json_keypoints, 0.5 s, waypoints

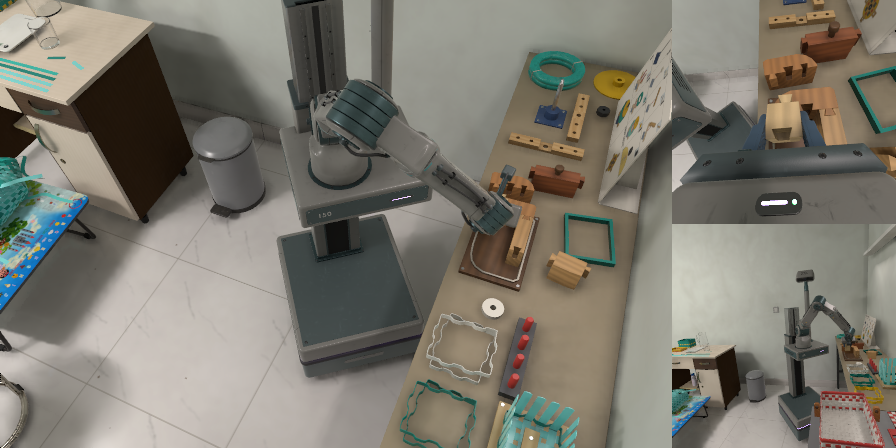R 298 324 96, -55 42 -72, 60 80 0, 43. Base. Camera 1016 -167 1104, -61 9 -79, 22 97 -6
{"arm": {"points": [364.4, 273.9, 182.6, 279.0, 299.1, 96.3, 316.8, 349.3, 96.3]}, "base": [0.0, 0.0, 0.000]}

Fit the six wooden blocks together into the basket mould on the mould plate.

{"arm": {"points": [363.1, 274.2, 175.8, 282.0, 303.1, 88.1, 313.8, 345.2, 88.5]}, "base": [0.7, 0.0, 0.000]}
